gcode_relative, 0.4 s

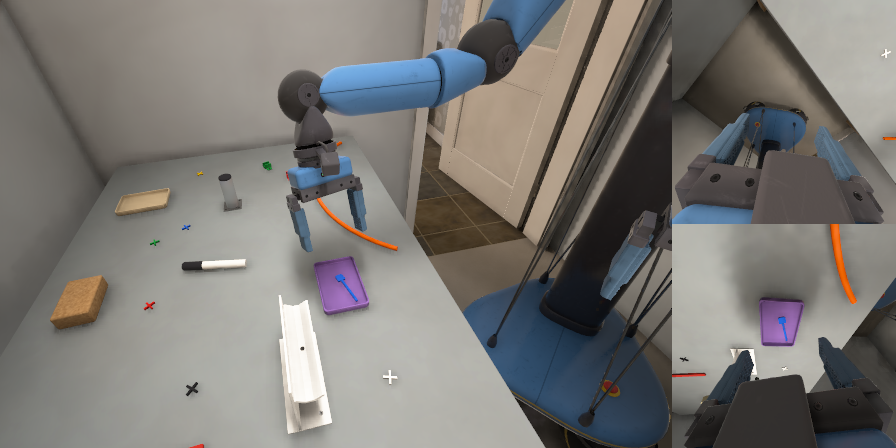R 571 -421 106, 14 32 -94, -93 37 -1, 94. L 533 -8 193, 0 0 -100, 0 -100 0, 94. Camera 897 -121 478, -58 -52 -62, -64 77 -5

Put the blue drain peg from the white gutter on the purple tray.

T1 G91 G1 X0.2 Y-0.4 Z18.1
